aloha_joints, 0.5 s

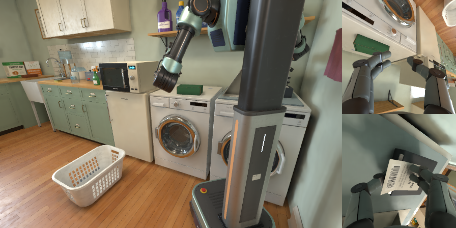R joints 26 50 50 39 -107 164, 373 -639 945, -33 9 -94, -91 23 34, 43, tips 0 -30 145, 12 30 146, -12 31 146. L joints -15 29 142 20 -79 -68, 448 260 1054, 67 -9 -74, 6 100 -7, 34, tips 0 26 145, 12 -25 146, -12 -25 147. Torso joints 822. Base. Camera -677 526 1195, 92 -20 -35, -22 -97 -3
[-0.270, 0.510, 2.470, 0.354, -1.375, -1.191, 0.27, 0.000, 0.026, 0.145, 0.012, -0.025, 0.146, -0.012, -0.025, 0.147, 0.445, 0.880, 0.878, 0.676, -1.871, 2.862, 0.34, 0.000, -0.030, 0.145, 0.012, 0.030, 0.146, -0.012, 0.031, 0.146, 0.822, 0.000, 0.000, 0.000]

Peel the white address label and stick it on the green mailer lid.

[-0.270, 0.510, 2.471, 0.354, -1.375, -1.190, 0.27, 0.000, 0.026, 0.145, 0.012, -0.025, 0.146, -0.012, -0.025, 0.147, 0.491, 0.865, 0.838, 0.635, -1.873, 2.841, 0.22, 0.000, -0.022, 0.145, 0.012, 0.021, 0.146, -0.012, 0.021, 0.146, 0.822, 0.000, 0.000, 0.000]
